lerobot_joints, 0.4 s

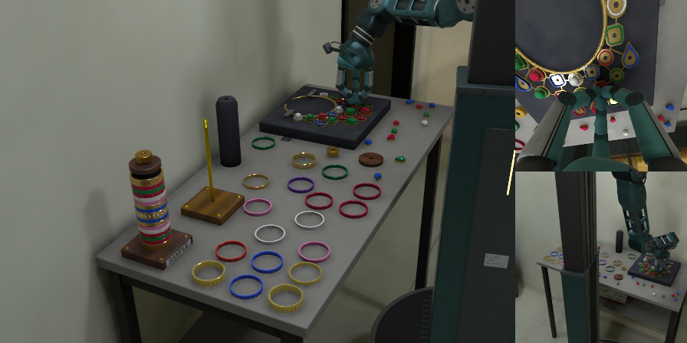R joints -57 12 71 39 -69 103, 237 358 59, 0 1 -100, 54 -84 -1, 1, tips 0 -8 153, 8 4 153, -8 4 153. Torso joints 831. Base. Camera -1338 158 739, 83 25 -49, 26 -96 -5
{"j1.pos": -56.6, "j2.pos": 11.5, "j3.pos": 70.7, "j4.pos": 39.4, "j5.pos": -68.5, "j6.pos": 103.2, "grip.pos": 0, "thumb_x.pos": 0.0, "thumb_y.pos": -8.1, "thumb_z.pos": 153.1, "index_x.pos": 7.6, "index_y.pos": 4.4, "index_z.pos": 153.0, "middle_x.pos": -7.7, "middle_y.pos": 4.4, "middle_z.pos": 153.0, "t1.pos": 830.7, "forward.pos": 0.0, "left.pos": 0.0, "turn_left.pos": 0.0}

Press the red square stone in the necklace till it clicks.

{"j1.pos": -56.6, "j2.pos": 12.6, "j3.pos": 65.4, "j4.pos": 40.1, "j5.pos": -65.9, "j6.pos": 100.8, "grip.pos": 0, "thumb_x.pos": 0.0, "thumb_y.pos": -3.6, "thumb_z.pos": 149.7, "index_x.pos": -0.5, "index_y.pos": -0.7, "index_z.pos": 148.2, "middle_x.pos": 1.4, "middle_y.pos": -0.6, "middle_z.pos": 148.5, "t1.pos": 829.3, "forward.pos": 0.0, "left.pos": 0.0, "turn_left.pos": 0.0}
